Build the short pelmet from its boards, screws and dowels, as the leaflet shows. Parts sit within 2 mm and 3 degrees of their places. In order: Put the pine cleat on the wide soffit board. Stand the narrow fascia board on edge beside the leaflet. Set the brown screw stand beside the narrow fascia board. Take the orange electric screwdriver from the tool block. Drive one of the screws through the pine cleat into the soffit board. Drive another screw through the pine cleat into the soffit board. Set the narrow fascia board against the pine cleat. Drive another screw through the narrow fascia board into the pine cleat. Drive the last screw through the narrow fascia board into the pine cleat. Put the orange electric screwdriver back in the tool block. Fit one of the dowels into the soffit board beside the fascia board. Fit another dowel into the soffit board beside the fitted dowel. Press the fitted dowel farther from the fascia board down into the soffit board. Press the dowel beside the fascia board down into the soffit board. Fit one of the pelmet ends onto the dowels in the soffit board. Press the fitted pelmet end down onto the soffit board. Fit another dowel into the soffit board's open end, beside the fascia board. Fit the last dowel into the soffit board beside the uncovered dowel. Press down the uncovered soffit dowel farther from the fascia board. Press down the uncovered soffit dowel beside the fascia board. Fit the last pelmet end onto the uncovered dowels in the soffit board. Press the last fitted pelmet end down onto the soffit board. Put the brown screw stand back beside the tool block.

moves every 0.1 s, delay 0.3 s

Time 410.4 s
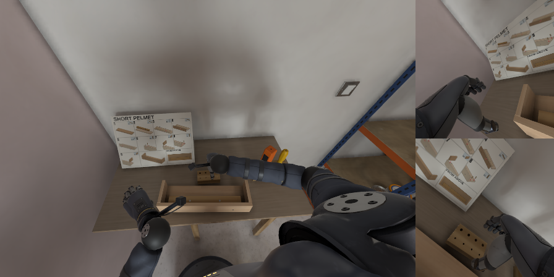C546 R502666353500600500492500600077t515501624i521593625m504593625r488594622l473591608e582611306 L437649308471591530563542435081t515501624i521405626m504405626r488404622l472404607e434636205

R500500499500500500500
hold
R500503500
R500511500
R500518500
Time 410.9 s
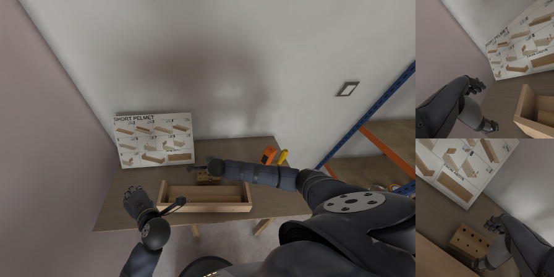C546 R501671353500600500492500600077t515501624i521593625m504593625r488594622l473591608e581612306 L437649308471591530563542435081t515501624i521405626m504405626r488404622l472404607e434636205

R500519500
R500518500
R500516500
R500512500
R500506499
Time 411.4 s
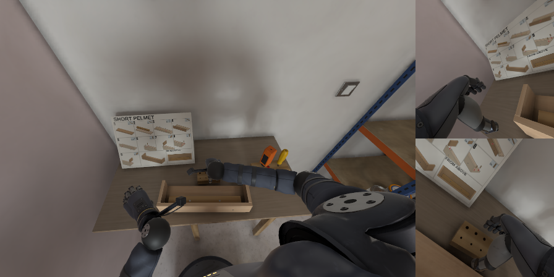C546 R501678353500600500492500600077t515501624i521593625m504593625r488594622l473591608e579614304 L437649308471591530563542435081t515501624i521405626m504405626r488404622l472404607e434636205

hold
R500500500
hold
Rt500507500i500493500m500494500r500494500l499495501
Rt500512500i500487500m500488500r500488500l499495501
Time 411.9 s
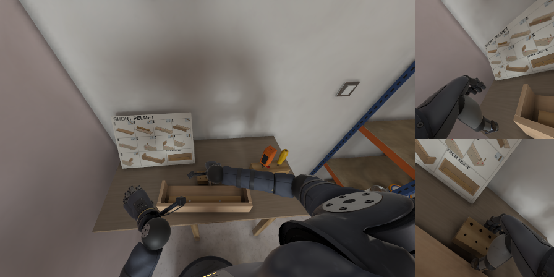C546 R501682353500600500492500600077t515501624i521593625m504593625r488594622l473591608e579615303 L437649308471591530563542435081t515501624i521405626m504405626r488404622l472404607e434636205

Rt500505500i500498500m500496500r500493500l500498500
Rt500516499i500492500m500496499r500494500l500499499
Rt502533493i500482498m500492498r500497500l499499498
Rt504547486i499472496m500486498r500495500l499498498
Rt503541488i499476496m500488498r500493499l499504499
Rt501536491i499477497r500494499l500499500
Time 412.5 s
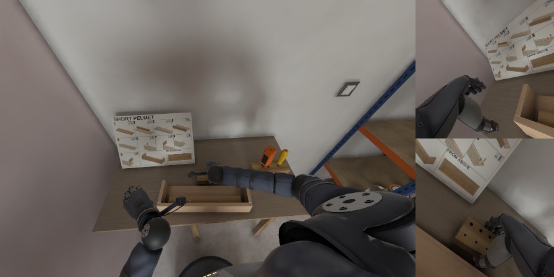C546 R501682353500600500492500600055t516513624i521584625m504584625r488584622l473583611e579615303 L437649308471591530563542435081t515501624i521405626m504405626r488404622l472404607e434636205

Rt500528494i500482498m500491499r500496500l500499500
Rt499520497i500486499m500493500l500501500
Rt499514498i500489499m501495500r501498500l500502499
R500497500t498508499i500493500m501497500r501499500
R500487500t498506500i500494500l500502500
R500476500i500495500m500498500r500499500l500501500
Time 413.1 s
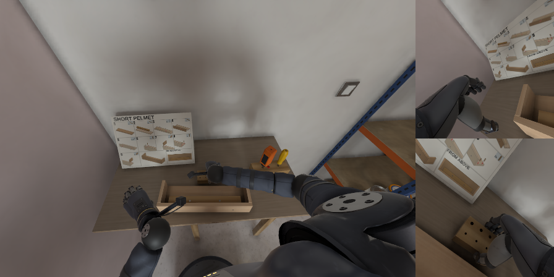C546 R501682353500600500492500600055t516514624i521583625m504583625r487583622l472585610e579615303 L437649308471591530563542435081t515501624i521405626m504405626r488404622l472404607e434636205

R500473500t500511499i500494500e506491508
R500477500t501518497i500492499m500496499r500498500l500501500
R500487500t502525496i500487499m500494499r500497500l500501500
Rt501523496 L500500500
Rt501521497i500488499l500501500
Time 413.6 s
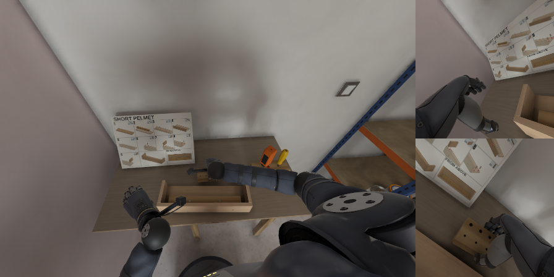C546 R501673353500600500492500600056t515512625i521583626m504583625r488583622l473585610e581612305 L437649308471591530563542435081t515501624i521405626m504405626r488404622l472404607e434636205

Rt501519497i500489499l500501500
R502498498t501517498i500490499m500495499
R509493494t501516498r500498500l500501500
R518487490500499500500
R527480484500498500500
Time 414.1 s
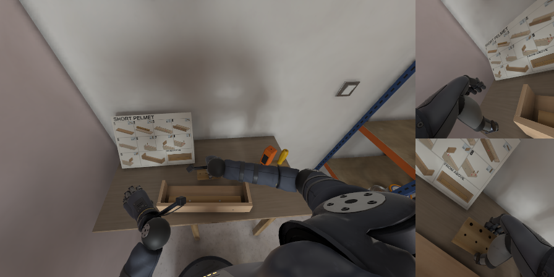C546 R501671353500600500492500600055t515513624i521583626m504583625r488583622l473588610e581612305 L437649308471591530563542435081t515501624i521405626m504405626r488404622l472404607e434636205

R534476481500497500500l500501500
R537475480500497500500t500516498i500491499
R538476479499497501500
R541478481499497501500e542454489
R543483482500497500500e539447489
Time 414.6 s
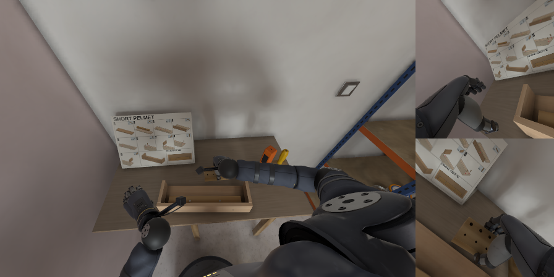C546 R515661346500600501489499599055t516513624i521583626m504583625r488583622l473589609e599601301 L437649308471591530563542435081t515501624i521405626m504405626r488404622l472404607e434636205

R545488484500496500500e535440488
R547493486499496500500
R549497488499496500500
R549501490500495500500
R547507492500495500500
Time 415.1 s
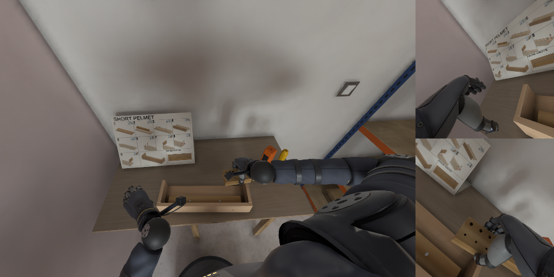C546 R541652335499600500482500598055t515513624i521583625m504583625r488583622l473590609e619571294 L437649308471591530563542435081t515501624i521405626m504405626r488404622l472404607e434636205

R544516495500495500500
R536529501499495500500
R526538506499495500500
R518543508500495501500
R511541507500496501500
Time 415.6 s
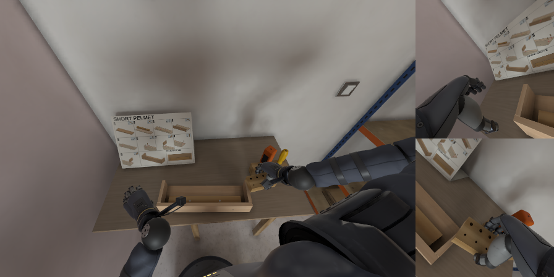C546 R564657331499600500473500596055t515513624i521583625m504583625r488583622l473590609e622550292 L437649308471591530563542435081t515501624i521405626m504405626r488404622l472404607e434636205

R505532503500498500500
R501520501
R500509500
hold
Rt500515498m500496499
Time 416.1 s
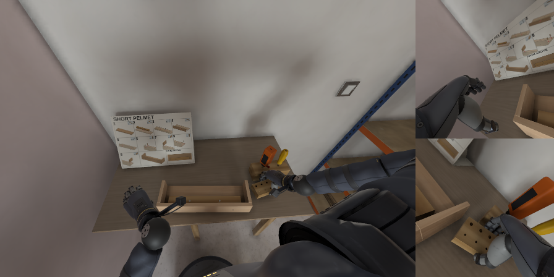C546 R571678334497600498466501594055t515513624i521583625m504583625r488583622l473590609e622565291 L437649308471591530563542435081t515501624i521405626m504405626r488404622l472404607e434636205

hold
R500500501
R500503502500499499500
R500506503
R500507503500499499500
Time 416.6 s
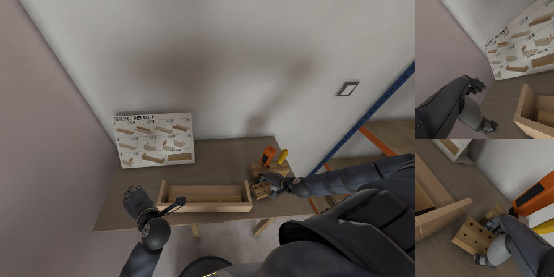C546 R571679334497600499467500594055t515512624i521582625m504583625r488583622l473590609e622566292 L437649308471591530563542435081t515501624i521405626m504405626r488404622l472404607e434636205

R500505503
hold
hold
R501501501t500514499i499492500m500497500
Rt500506500i500496500m500498500r500499500
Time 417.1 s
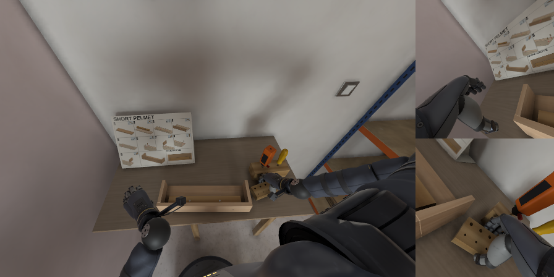C546 R571682335499600500465499594055t515512624i521582625m504583625r488583622l473590609e621568291 L437649308471591530563542435081t515501624i521405626m504405626r488404622l472404607e434636205

Rt500499500i500501500m500501500r500501500
Rt500498500i500502500m500502500r500502500l500502499
R500501501t500497500i500503500m500503500r500504500l500503499
Rt500497500i500504500m500505500r500505500l500504498
Rt500492500i500507500m500510500r500507500l500506497
Rm499511500l500503499
Rm499510499l499502499
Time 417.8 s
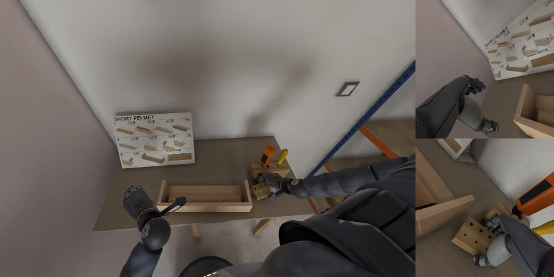C546 R571682335499600500465499594061t515509625i521586626m505584625r488587622l473593608e621569292 L437649308471591530563542435081t515501624i521405626m504405626r488404622l472404607e434636205

Ri500501500m499507499l499500500
Rm499505499
hold
hold
R500489502m499502499
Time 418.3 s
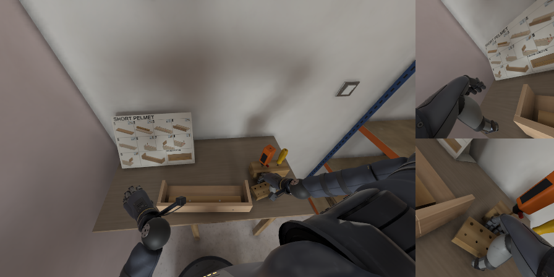C546 R571683335499600500465500594076t515502624i521591626m504595625r488592622l472593608e621569291 L437649308471591530563542435081t515501624i521405626m504405626r488404622l472404607e434636205

R500477501
R499468498m499501500
R498464492m500498500
R496462481500499500500m501495501
R494462473
R490462470500499500500
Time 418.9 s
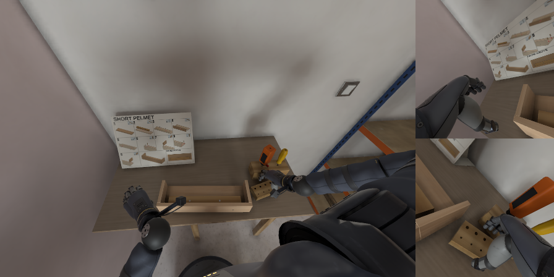C546 R571672334499600500465499594077t515502624i521591626m503596625r488592622l472593608e622556292 L437649308471591530563542435081t515501624i521405626m504405626r488404622l472404607e434636205

R484465472499498500500
R472474480
R460484489500498500500
R455493500
R457498512500498500500
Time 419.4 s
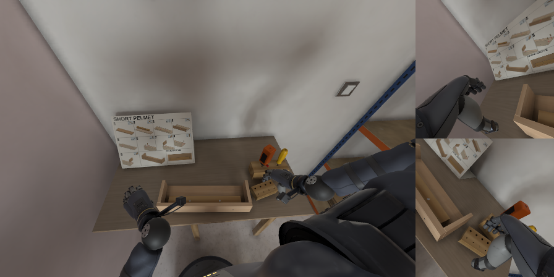C546 R565652320499600500463500593075t515502624i521591626m504592625r488592622l472593608e621539292 L437649308471591530563542435081t515501624i521405626m504405626r488404622l472404607e434636205

R468500527
R480500537500499499500
R489499534
R494499524500499500500
R497500512
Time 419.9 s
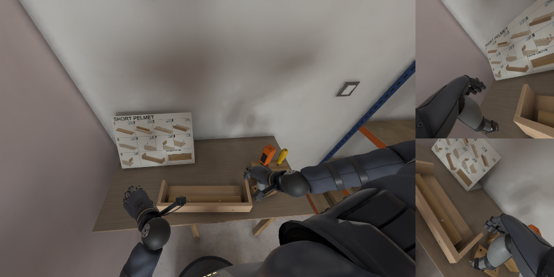C546 R543649329500600500460500592075t515502624i521591626m504592625r488592622l472593608e622559293 L437649308471591530563542435081t515501624i521405626m504405626r488404622l472404607e434636205

R499500503
hold
hold
hold
hold
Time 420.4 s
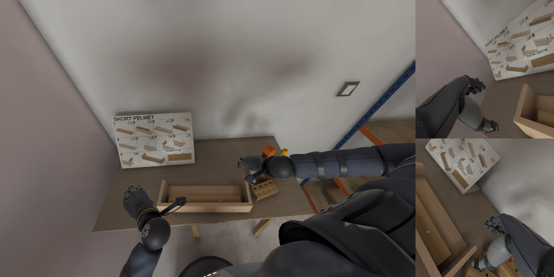C546 R542649336500600500459500591075t515502624i521591626m504592625r488592622l472593608e621563293 L437649308471591530563542435081t515501624i521405626m504405626r488404622l472404607e434636205

hold
hold
hold
hold
hold
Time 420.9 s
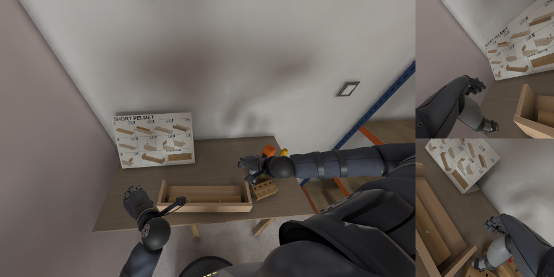C546 R542649336500600500459500591075t515502624i521591626m504592625r488592622l472593608e621563293 L437649308471591530563542435081t515501624i521405626m504405626r488404622l472404607e434636205

hold
hold
hold
hold
hold
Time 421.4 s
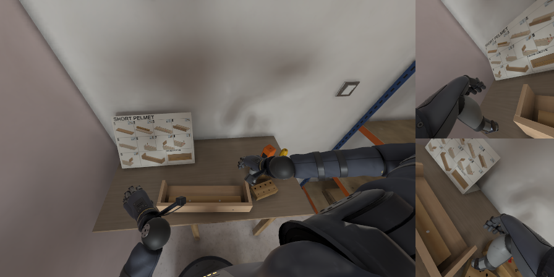C546 R542649336500600500459500591075t515502624i521591626m504592625r488592622l472593608e621563293 L437649308471591530563542435081t515501624i521405626m504405626r488404622l472404607e434636205

done
